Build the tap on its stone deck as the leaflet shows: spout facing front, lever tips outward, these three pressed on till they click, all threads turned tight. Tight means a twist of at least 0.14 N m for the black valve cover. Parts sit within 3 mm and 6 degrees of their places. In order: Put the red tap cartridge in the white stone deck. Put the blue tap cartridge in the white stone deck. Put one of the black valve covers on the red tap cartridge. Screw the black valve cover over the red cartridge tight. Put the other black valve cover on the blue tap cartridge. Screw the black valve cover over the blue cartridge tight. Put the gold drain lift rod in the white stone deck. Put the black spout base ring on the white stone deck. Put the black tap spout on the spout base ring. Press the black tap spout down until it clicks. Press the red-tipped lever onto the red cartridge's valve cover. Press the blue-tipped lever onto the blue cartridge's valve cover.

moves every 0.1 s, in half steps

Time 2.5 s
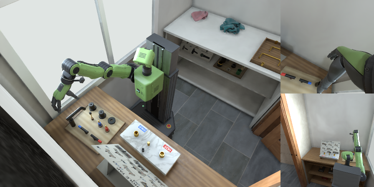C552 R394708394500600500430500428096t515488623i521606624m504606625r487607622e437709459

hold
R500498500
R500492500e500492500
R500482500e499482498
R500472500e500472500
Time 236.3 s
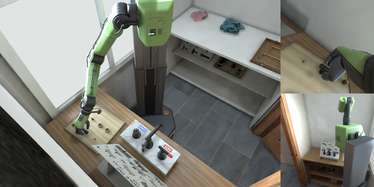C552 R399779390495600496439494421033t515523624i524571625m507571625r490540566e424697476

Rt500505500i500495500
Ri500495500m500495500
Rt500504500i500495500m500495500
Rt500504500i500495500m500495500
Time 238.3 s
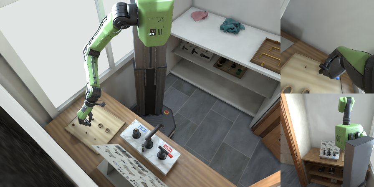C552 R411757395498600496424496435010t516533624i523558625m507558625r490542557e417691483

R573456528498532484500
R569462526498532484500
R564466525497532482500
R562468523497534482500
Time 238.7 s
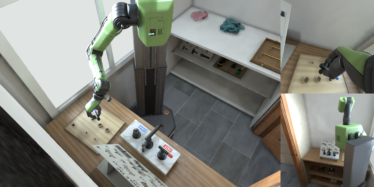C552 R426748400509599493410505456010t515534624i523558625m507558625r490543556e421694486

R560472524497534482500
R559472522497532482500
R557474520497532482500
R555476521499532482500
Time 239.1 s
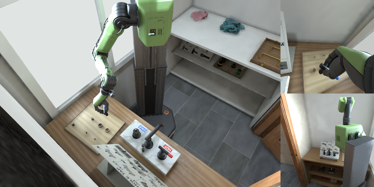C552 R438742405520597486403517480010t515534624i523558625m507558625r490543556e428699487

R553478521500532484500
R551478520500530484500
R543482516500524485500
R532488512501518489500
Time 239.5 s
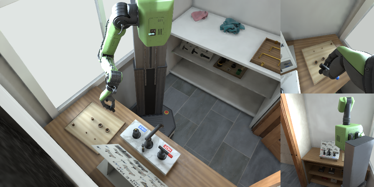C552 R449738409527594481404528500010t515534624i523558625m507558625r490543556e437704486

R516494506
hold
R500500500500500500500
hold
hold
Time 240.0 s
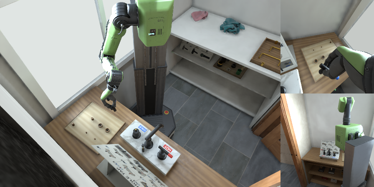C552 R450737409528594481404529502010t515534624i523558625m507559625r490543556e439705486

B500500506
B500500516
B500500529
B500500540
